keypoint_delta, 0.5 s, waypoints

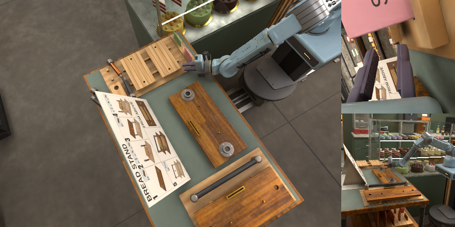R 37 819 507, -96 24 13, 23 97 -4, 26. Base. Camera 853, -5 95 32, 100 5 0

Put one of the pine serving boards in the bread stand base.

R475514503500500500500500500 B500500500
